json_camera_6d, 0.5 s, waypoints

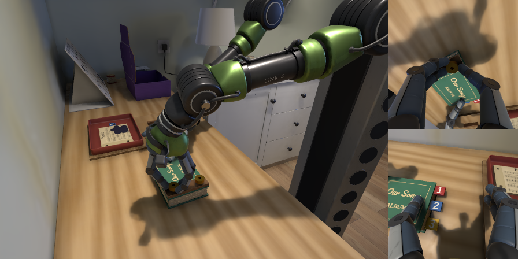R -107 48 691, -69 70 -16, -61 -46 64, 120, tips 0 -69 145, 12 68 147, -12 68 147. L -50 126 530, 5 89 46, -99 -2 15, 17, tips 0 17 146, 12 -16 147, -12 -18 147. Base. Camera 423, 2 -88 -47
{"right": {"position": [-0.107, 0.048, 0.691], "rotation": [-0.383, -0.541, -0.748, -0.612, -0.458, 0.645], "gripper": 0.120, "thumb": [0.000, -0.069, 0.145], "index": [0.012, 0.068, 0.147], "middle": [-0.012, 0.068, 0.147]}, "left": {"position": [-0.050, 0.126, 0.530], "rotation": [-0.137, 0.459, -0.878, -0.989, -0.015, 0.146], "gripper": 0.017, "thumb": [0.000, 0.017, 0.146], "index": [0.012, -0.016, 0.147], "middle": [-0.012, -0.018, 0.147]}, "base": [0.000, 0.000, 0.000]}

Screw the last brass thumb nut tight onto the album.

{"right": {"position": [-0.105, 0.056, 0.697], "rotation": [-0.369, -0.510, -0.777, -0.610, -0.498, 0.616], "gripper": 0.105, "thumb": [0.000, -0.064, 0.147], "index": [0.012, 0.068, 0.146], "middle": [-0.012, 0.068, 0.146]}, "left": {"position": [-0.049, 0.126, 0.531], "rotation": [-0.948, 0.136, -0.289, -0.319, -0.387, 0.865], "gripper": 0.000, "thumb": [0.000, 0.000, 0.137], "index": [0.012, -0.004, 0.142], "middle": [-0.012, -0.006, 0.142]}, "base": [0.000, 0.000, 0.000]}
